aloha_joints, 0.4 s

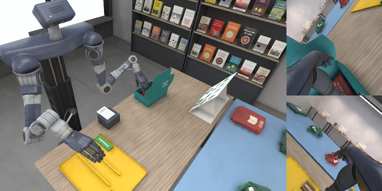R joints 39 45 -30 102 39 -79 -7, 587 -238 326, 36 10 -93, 89 28 37, 96, tips 15 -13 122, 21 106 124, 4 105 125, -13 106 121, -28 104 102. L joints 45 12 31 106 41 -108 -80, 308 453 131, 16 6 -98, -94 33 -13, 91, tips 14 4 124, 21 -107 124, 4 -96 126, -13 -96 121, -27 -103 103. Torso joints 649. Base. Camera 1010 -479 1088, -44 61 -66, 77 63 7
[0.780, 0.211, 0.543, 1.846, 0.724, -1.889, -1.397, 0.94, 0.014, 0.004, 0.124, 0.021, -0.107, 0.124, 0.004, -0.096, 0.126, -0.013, -0.096, 0.121, -0.027, -0.103, 0.103, 0.677, 0.779, -0.525, 1.777, 0.682, -1.383, -0.119, 1.00, 0.015, -0.013, 0.122, 0.021, 0.106, 0.124, 0.004, 0.105, 0.125, -0.013, 0.106, 0.121, -0.028, 0.104, 0.102, 0.649, 0.000, 0.000, 0.000]

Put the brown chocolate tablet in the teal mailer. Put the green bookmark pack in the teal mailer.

[0.667, -0.118, 0.487, 2.108, 0.899, -1.720, -1.321, 0.91, 0.015, 0.017, 0.120, 0.021, -0.087, 0.125, 0.004, -0.085, 0.126, -0.013, -0.086, 0.121, -0.027, -0.090, 0.109, 0.623, 0.781, -0.569, 1.671, 0.550, -1.348, -0.074, 0.79, 0.015, -0.002, 0.124, 0.021, 0.088, 0.126, 0.004, 0.088, 0.126, -0.013, 0.088, 0.122, -0.028, 0.090, 0.109, 0.649, 0.000, 0.000, 0.000]
